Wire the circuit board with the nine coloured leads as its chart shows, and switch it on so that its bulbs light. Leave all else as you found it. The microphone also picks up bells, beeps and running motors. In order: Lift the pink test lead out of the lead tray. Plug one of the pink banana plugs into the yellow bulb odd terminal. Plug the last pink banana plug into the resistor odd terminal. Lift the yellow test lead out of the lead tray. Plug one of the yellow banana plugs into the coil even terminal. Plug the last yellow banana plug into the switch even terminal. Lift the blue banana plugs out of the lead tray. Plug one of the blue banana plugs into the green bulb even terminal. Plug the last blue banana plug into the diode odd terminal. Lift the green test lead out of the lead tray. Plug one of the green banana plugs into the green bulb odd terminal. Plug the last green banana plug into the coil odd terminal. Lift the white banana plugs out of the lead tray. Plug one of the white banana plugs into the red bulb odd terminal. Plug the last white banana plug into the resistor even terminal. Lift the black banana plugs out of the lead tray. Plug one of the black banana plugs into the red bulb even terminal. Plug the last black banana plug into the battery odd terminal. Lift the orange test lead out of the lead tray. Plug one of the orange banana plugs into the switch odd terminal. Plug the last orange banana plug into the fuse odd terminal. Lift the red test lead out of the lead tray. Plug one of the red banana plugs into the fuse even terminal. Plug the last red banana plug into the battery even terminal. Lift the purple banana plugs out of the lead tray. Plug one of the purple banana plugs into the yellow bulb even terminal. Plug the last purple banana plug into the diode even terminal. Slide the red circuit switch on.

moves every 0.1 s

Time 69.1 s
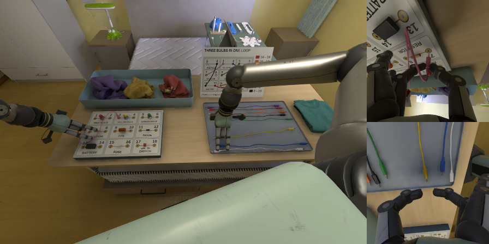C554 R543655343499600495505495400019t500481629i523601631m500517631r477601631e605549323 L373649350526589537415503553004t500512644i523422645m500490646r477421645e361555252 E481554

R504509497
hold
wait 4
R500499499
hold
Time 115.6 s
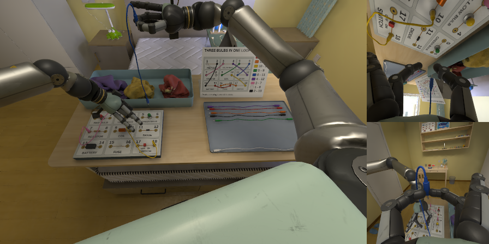C554 R462547376403500476476500597005t500487629i523591639m500509630r477588641e583565333 L439628356544587524453500588022t500521645i523399630m500480647r477400631e374545273 E481554

R500504499
R501503499
R500503498
R500503498
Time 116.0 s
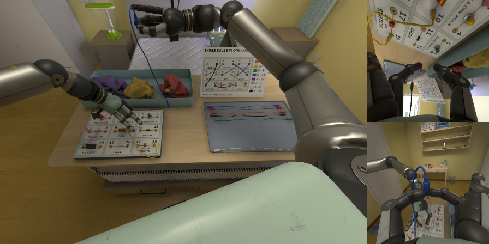C554 R463548376403500476476500597005t500487629i523591639m500509630r477588641e583566333 L439628356544587524453500588022t500521645i523399630m500480647r477400631e374545273 E481554

R500502498
R500501499
hold
Rt500503499m500495497
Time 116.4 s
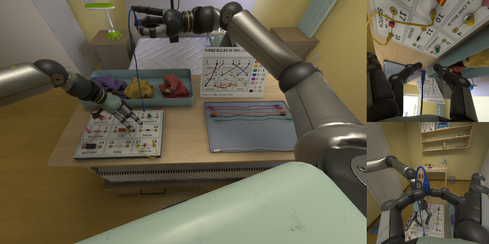C554 R462549376403500476476500597005t500487629i523591639m500509630r477588641e583567333 L439628356544587524453500588022t500521645i523399630m500480647r477400631e374545273 E481554

hold
hold
hold
hold
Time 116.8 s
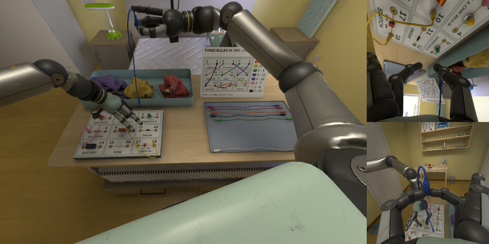C554 R462549376403500476476500597005t500487629i523591639m500509630r477588641e583567333 L439628356544587524453500588022t500521645i523399630m500480647r477400631e374545273 E481554

R501499497
hold
hold
hold
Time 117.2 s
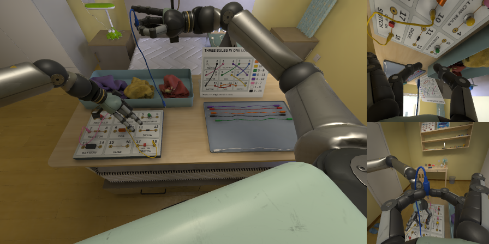C554 R463549376403500476476500597005t500487629i523591639m500509630r477588641e584567333 L439628356544587524453500588022t500521645i523399630m500480647r477400631e374545273 E481554

hold
hold
hold
hold
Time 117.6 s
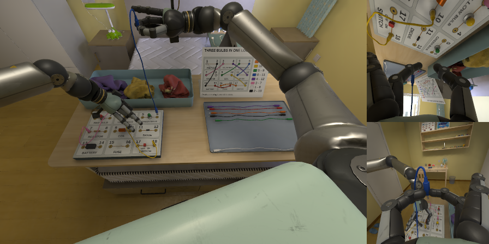C554 R463549376403500476476500597005t500487629i523591639m500509630r477588641e584567333 L439628356544587524453500588022t500521645i523399630m500480647r477400631e374545273 E481554

hold
hold
hold
hold
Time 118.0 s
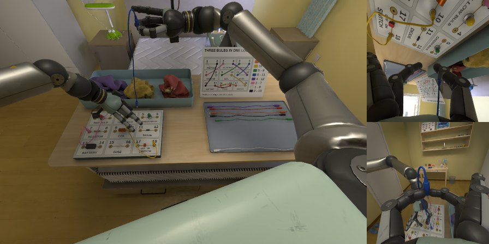C554 R463549376403500476476500597005t500487629i523591639m500509630r477588641e584567333 L439628356544587524453500588022t500521645i523399630m500480647r477400631e374545273 E481554

hold
hold
hold
hold
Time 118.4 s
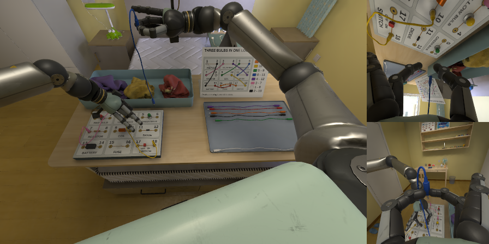C554 R463549376403500476476500597005t500487629i523591639m500509630r477588641e584567333 L439628356544587524453500588022t500521645i523399630m500480647r477400631e374545273 E481554

hold
hold
hold
hold
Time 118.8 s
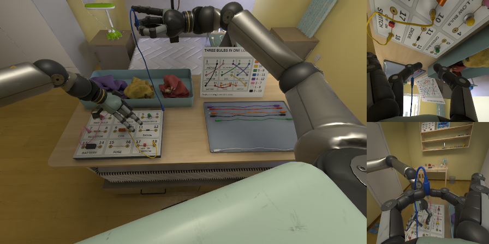C554 R463549376403500476476500597005t500487629i523591639m500509630r477588641e584567333 L439628356544587524453500588022t500521645i523399630m500480647r477400631e374545273 E481554

hold
hold
hold
hold
